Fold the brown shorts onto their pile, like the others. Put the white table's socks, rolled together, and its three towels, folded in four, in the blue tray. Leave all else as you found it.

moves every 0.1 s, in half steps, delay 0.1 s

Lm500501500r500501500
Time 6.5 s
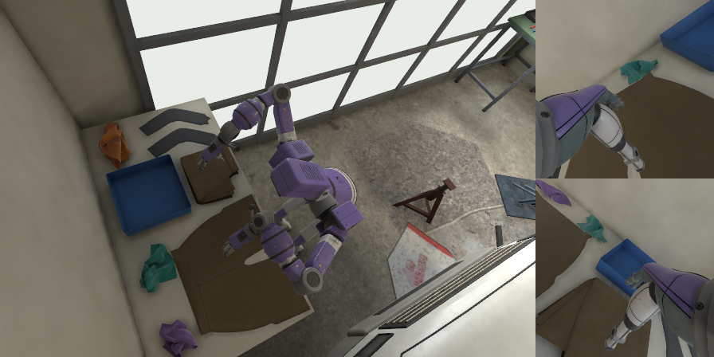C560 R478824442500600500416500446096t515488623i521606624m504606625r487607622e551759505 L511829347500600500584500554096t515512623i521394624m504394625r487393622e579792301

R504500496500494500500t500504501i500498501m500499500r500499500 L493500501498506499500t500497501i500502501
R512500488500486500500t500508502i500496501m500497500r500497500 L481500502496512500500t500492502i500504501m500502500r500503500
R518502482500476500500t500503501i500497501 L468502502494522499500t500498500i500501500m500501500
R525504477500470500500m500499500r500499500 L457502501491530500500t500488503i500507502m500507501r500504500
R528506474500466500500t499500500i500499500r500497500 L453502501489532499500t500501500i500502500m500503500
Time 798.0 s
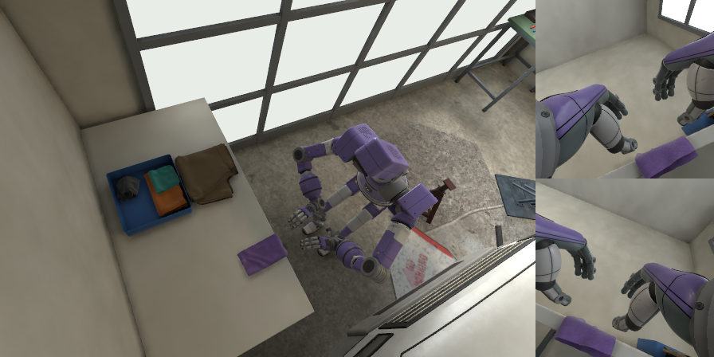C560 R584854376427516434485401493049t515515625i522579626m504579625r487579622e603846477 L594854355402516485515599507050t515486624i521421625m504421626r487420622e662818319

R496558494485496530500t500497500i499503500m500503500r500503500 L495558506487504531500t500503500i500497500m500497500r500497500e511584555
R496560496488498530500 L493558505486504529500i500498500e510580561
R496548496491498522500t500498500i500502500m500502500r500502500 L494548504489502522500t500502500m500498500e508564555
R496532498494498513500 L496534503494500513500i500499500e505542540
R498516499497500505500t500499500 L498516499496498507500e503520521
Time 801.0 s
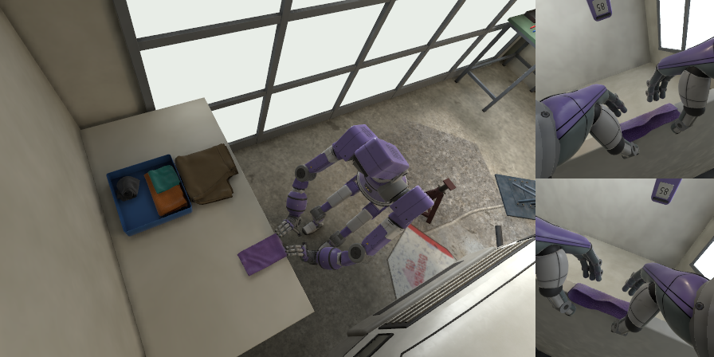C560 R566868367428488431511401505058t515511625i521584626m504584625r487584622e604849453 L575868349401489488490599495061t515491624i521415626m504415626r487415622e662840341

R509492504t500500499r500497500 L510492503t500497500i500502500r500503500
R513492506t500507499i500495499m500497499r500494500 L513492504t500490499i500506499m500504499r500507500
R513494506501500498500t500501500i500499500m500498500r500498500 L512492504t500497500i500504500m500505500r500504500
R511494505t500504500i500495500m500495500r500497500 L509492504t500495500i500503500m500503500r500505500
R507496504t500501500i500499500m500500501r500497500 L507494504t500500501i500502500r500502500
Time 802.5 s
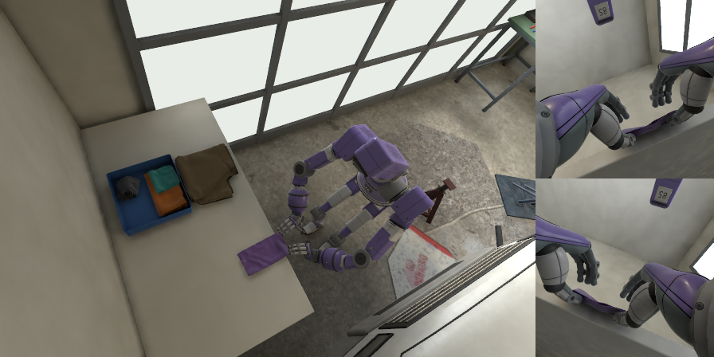C560 R570862369428487431512401506028t515525624i521567625m504568625r487568622e602848459 L579862350402488488488599494029t515475624i521432625m504431625r487433622e665837334

R493490496t500504500i500495500m500495500r500495500 L494490495t500496500i500504500m500505500r500505500
R489488495501500498500t500504500m500496500 L490490493t500496500i500505500m500505500
R487488494t500504500i500497500m500497500r500497500 L490490493501500498500t500496500i500504500m500504500
R489490495502500496500t500503499i500497499r500495500 L489490495502500496500t500496500m500503500
R493496496502500496500t500511497i500493498m500496499r500494500 L493496496502500496500t500494498i500503499m500502499r500505500
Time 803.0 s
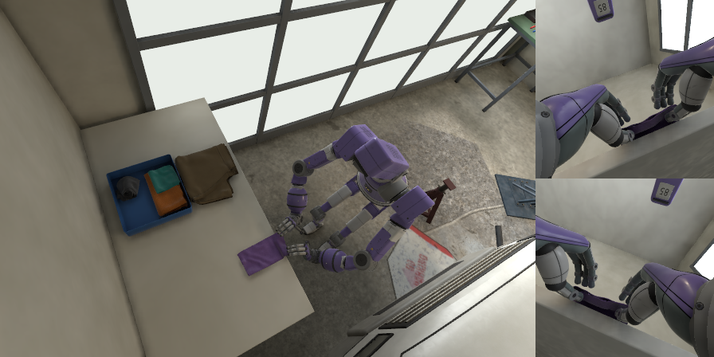C560 R568860367428488431511401505016t516531624i521561625m504562625r487562622e600847459 L577860348401489487489599494016t516469624i521439625m504438625r487438622e664835332

R496498500502500496500t500501500i500499500m500499500r500499500 L496498498t499499500i500501500m500501500r500500499
Rt500506498i500497499m500498499r500498500 L498500499501500498500t500496499i500503499m500502499r500504499
Rt499496501i500504501m500501500r500504500 Lt501489497i500506498m500503499r500504500
Lt500501501i500498501m500499501r500498500
Lm500498501
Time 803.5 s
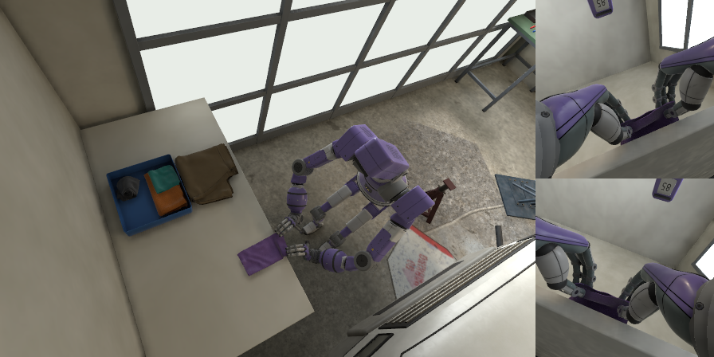C560 R567859367428490431509401504009t515535623i521559625m504560625r487559622e600846460 L576859348401490487491599495002t516460622i521444624m504441624r487443622e665834331

Lt499507502i500496501
hold
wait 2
R500502500t500502500i500497500m500498500r500497500 L500502500t500499500i500501500r500503500
Rt501504499i500497499m500499500r500494500 L498502499t501493498i500503499m500502499r500506500
R500504500t500501500i500498500r500497500 L496502498t500497500i500501500m500502500r500501500
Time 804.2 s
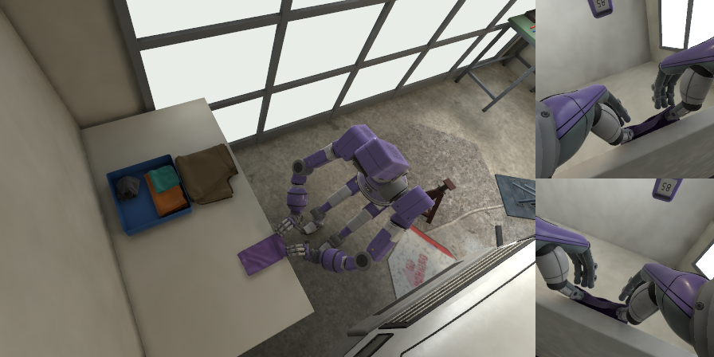C560 R567859367428490431509401504012t515533624i521560625m504560625r487561622e600846460 L576859348401490487491599495013t515467624i521439625m504439625r487439621e665834331

Rt500502501i500496501m500496501r500495499 L496504498t500497500i500504500m500504500r500505500
R500504500i500497501r500494500 Lt500498501i500503501m500504501r500505500
Rt500503501i500494500m500495500 L498504499t500497500i500504500m500505500
Rt500505500i500493499m500494499r500495500 Lt500496500i500505500m500505500r500505500
Rt500506500i500493499m500494500r500495499 Lt500496500i500505500m500506500r500505500
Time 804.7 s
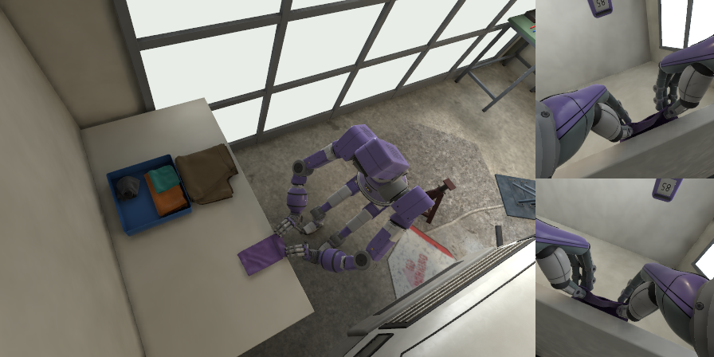C560 R567860367428490431509401504004t515536625i521555626m504555626r487552622e600847459 L575860348401490487491599495002t515462624i521444626m504444626r487447621e664835332

Rt500507500i500494499m500495500 Lt500496500i500506500m500505500r500505500
Rt500508499i499495499 Lt500494500i500507499m500506500
Rt501516495i499491497m500495497 Lt500492499i500507498m500505499
Rt502526490i498485494m501492496 Lt500488496i499508497m500504497
Rt503532486i498482492m501491495 Lt502477491i498513495m501507496
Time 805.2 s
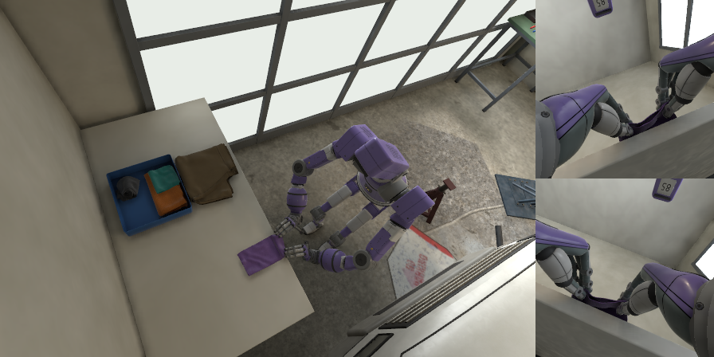C560 R567860367428490431509401504000t515538626i522551626m504551626r487547621e600847459 L575860348401490487491599495000t515462626i522449626m504450627r487453622e664835332

Ri497482492 Lt503468486i498518492m501509495
hold
hold
R498490499503500495500 L500486500503500495500
R498476499505500489500 L503472499505500489500
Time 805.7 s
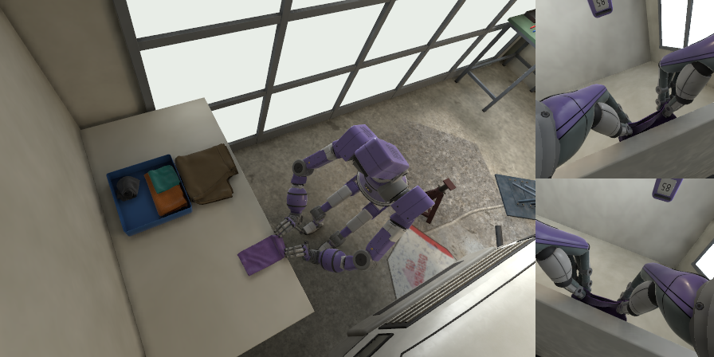C560 R567860367428490431509401504000t515539626i521551626m504549625r487547621e600846459 L575860348401490487491599495000t514461626i520448626m503451626r487453622e664835332

R498462499508500484500 L503458499508500484500
R496456498510500480500 L503450499510500480500
R495452497511500478500 L503446499511500478500
R493450496511498478500 L501448498511498478500
R491450496511498478500 L498446499511498478500
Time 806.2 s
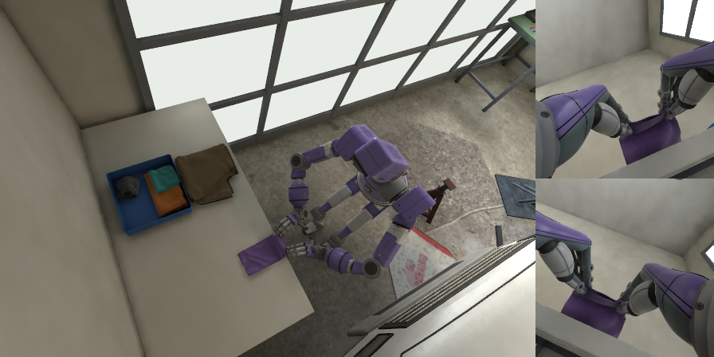C560 R566850367428509431492400496000t515539626i522551626m504549625r487547621e595842470 L576849347401509487508600504000t514461626i520448626m503451626r487453622e672823318

R491450496511498478500 L495448497512498479500
R489448495512498477500e479474521 L492446494513498478500e516452468
R487450494512498477500 L490448493512498477500
R486452493512498477500 L487448491512498477500
R486452493512496477500 L487450491512498477500
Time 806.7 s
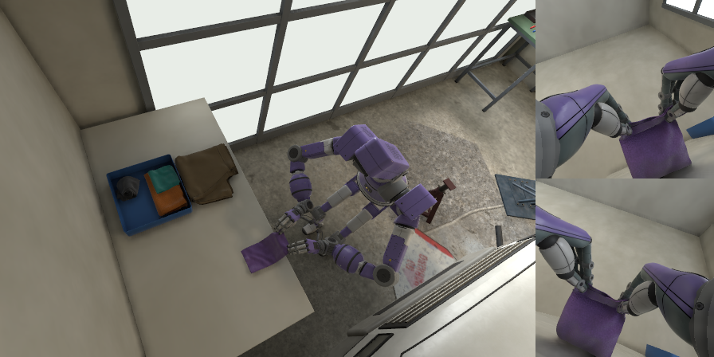C560 R563839365432528432474404486000t516539626i522551626m504549625r487547621e591837475 L574838346405528486526596514000t514461626i520449626m503451626r487453622e675814311

R490460493509498482500 L488462492509500482500
R493474496505498489500 L492476494505500489500
R496488498 L496488496503500495500
R498496499501500498500
hold
